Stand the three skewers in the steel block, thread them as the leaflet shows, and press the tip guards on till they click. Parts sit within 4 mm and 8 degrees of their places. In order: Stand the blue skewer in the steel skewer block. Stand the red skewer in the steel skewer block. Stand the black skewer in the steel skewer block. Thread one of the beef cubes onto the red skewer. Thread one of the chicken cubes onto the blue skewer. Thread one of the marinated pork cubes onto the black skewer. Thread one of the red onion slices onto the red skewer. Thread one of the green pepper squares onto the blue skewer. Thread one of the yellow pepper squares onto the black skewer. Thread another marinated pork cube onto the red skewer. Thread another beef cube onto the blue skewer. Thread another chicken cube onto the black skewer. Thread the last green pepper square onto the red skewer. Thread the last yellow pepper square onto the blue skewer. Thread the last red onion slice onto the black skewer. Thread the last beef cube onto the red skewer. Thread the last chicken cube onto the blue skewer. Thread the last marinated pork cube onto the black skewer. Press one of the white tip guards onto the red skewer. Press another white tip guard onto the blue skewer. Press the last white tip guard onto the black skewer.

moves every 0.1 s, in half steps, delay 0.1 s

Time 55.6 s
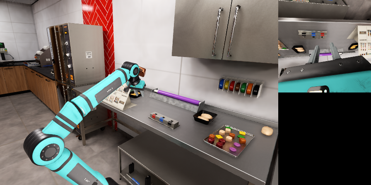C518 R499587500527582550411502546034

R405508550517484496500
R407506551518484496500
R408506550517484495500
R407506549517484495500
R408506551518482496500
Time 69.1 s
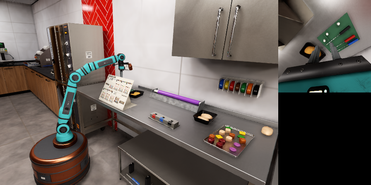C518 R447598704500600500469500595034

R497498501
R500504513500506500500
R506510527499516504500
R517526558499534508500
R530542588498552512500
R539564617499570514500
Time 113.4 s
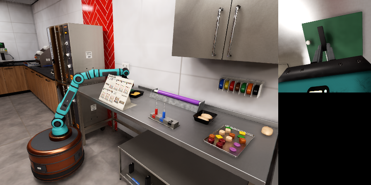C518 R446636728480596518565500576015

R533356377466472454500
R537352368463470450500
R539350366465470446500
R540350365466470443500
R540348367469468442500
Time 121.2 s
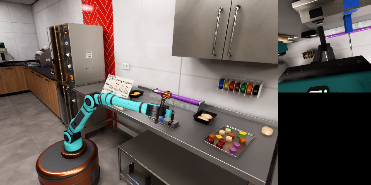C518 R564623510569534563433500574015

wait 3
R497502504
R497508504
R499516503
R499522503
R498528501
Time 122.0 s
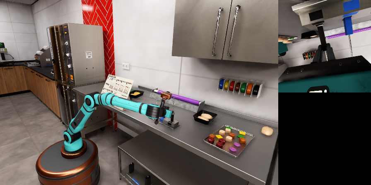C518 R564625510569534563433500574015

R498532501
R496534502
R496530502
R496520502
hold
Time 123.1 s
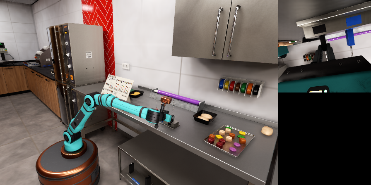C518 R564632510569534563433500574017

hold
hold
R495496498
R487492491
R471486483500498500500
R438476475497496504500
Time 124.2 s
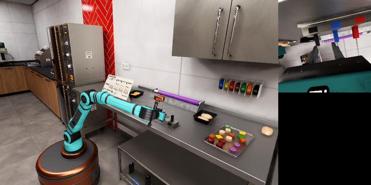C518 R545628510561542567426501567046

R337494625465454526500
R338498630464454524500
R339498631463452523500
R338498630461450519500
R340496629462450517500
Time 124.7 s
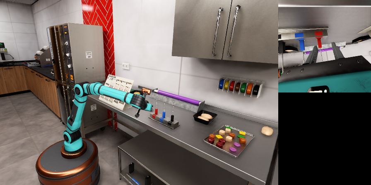C518 R518628530537562569411501546046

R339494629464448515500
R341494628465446511500
R341494627464444509500
R342494627466442505500
R342494626468442503500
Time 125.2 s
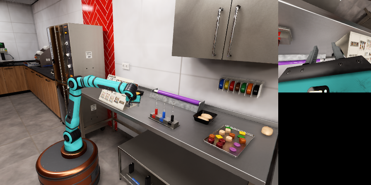C518 R489628554510579560401501515046

R343492626470440499500
R344492626472438498500
R346492625474438497500
R345492626474436495500
R348492626475436492500
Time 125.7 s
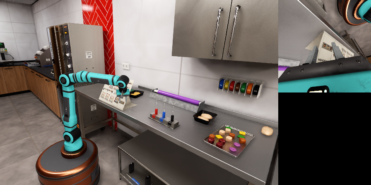C518 R458627579490591541404501473046

R348492624476436490500
R350492624478436489500
R352492623479438488500
R355492624481438485500
R358492622481440482500
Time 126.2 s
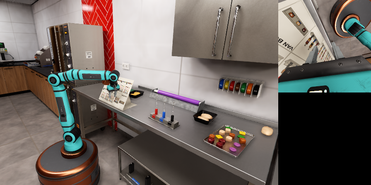C518 R434626600483596523420500440046

R366494614485444481500
R376496607485448481500
R387496599489452481500
R395498592491456482500
R401498588492458482500
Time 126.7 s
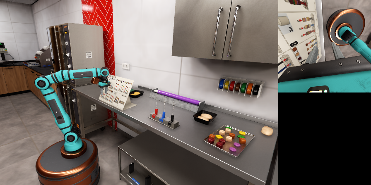C518 R408625623491599505448499414046

R407498585493460481500
R412498581494464483500
R415498577497464482500
R419498575497466482500
R420498576498466482500
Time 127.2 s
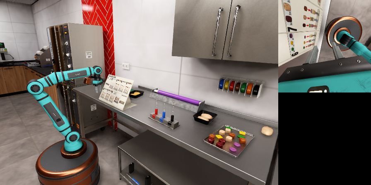C518 R391625638503600498470499404046

R421500576499468482500
R421498577499468482500
R423498576500468482500
R422498577501468484500
R422500577501468484500
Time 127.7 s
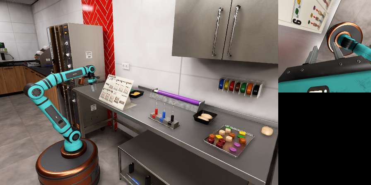C518 R377625652516599498491499400046

R420500578501468482500
R419500582502466482500
R415500583502466480500
R416500585503466482500
R427500573504470484500
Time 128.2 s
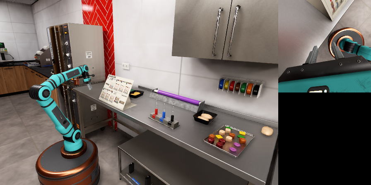C518 R362625666528596502511499401046

R443498557504478488500
R462498534504486494500
R479498519
hold
R496500504500498500500
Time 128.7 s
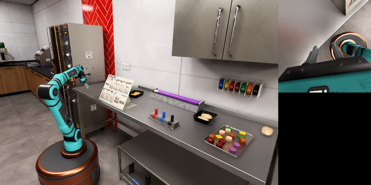C518 R354625675534594508523500403046

hold
hold
R498498500
B500498500
B501495500
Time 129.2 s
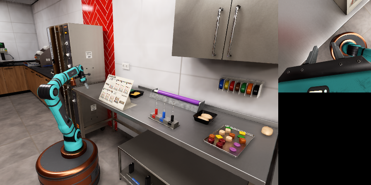C518 R354625675534594508523500403046

B502490500
B503486500
B503482500
B504479500
B505475500
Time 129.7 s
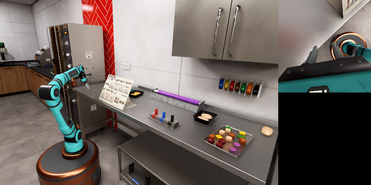C518 R358625671534594508523500403046

B506472500
B507468500
B507464500
B508460500
B508457499
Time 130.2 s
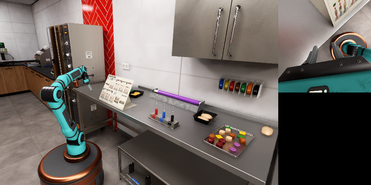C518 R369625660534594508523500403046

B509454499
B510450500
B511447500
B511444500
B512442500
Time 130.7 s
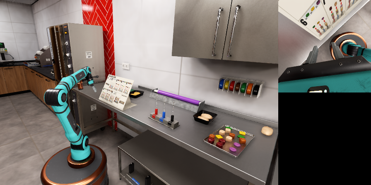C518 R386625642534594508523500403046

B512439500
B513436500
B513433500
B514431500
B514429499
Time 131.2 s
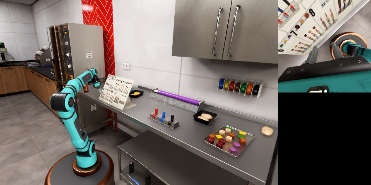C518 R411625617534594508523500403046

B514428499
B514426500
B515424500
B516422500
B516421499
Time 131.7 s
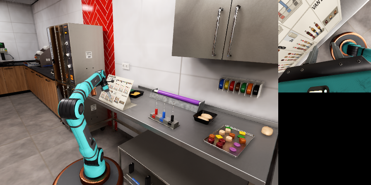C518 R438625590534594508523500403046

B516420500
B516419500
B516419500
B516418499
B516418499
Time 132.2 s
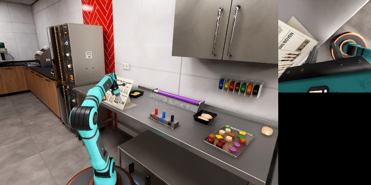C518 R467625560534594508523500403046

B516417500
B516418500
B517418500
B517418500
B516419500
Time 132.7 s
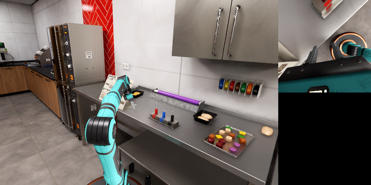C518 R496625531534594508523500403046

B515420500
B516421499
B516421499
B516423500
B515425500
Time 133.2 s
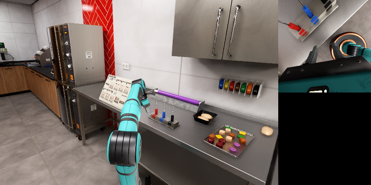C518 R524625502534594508523500403046

B514427500
B514428500
B514430500
B513433499
B512435499
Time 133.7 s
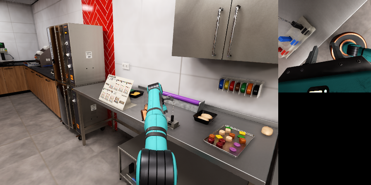C518 R549625476534594508523500403046

B512438500
B512440500
B512443500
B511446500
B510449500
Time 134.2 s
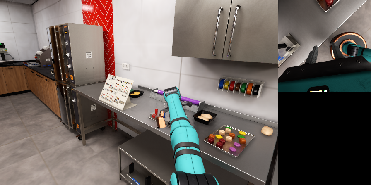C518 R570625454534594508523500403046

B509452500
B509455500
B509459500
B508463500
B507466500
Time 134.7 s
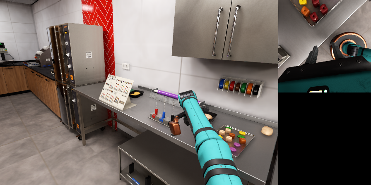C518 R586625439534594508523500403046

B506470500
B505473500
B504477500
B503481500
B503485499
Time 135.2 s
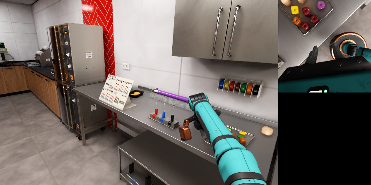C518 R595625429534594508523500403046

B502489499
B502493500
hold
hold
hold
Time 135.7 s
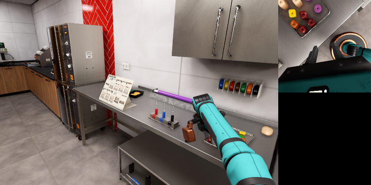C518 R597625427534594508523500403046

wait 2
R507500507
R519504518
R541510538
R561516556
R587522578
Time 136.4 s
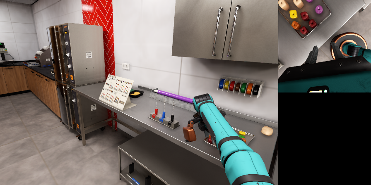C518 R600626430533594507523500403046

R606526594
R617530605
R619532605
R606536592
R586538574
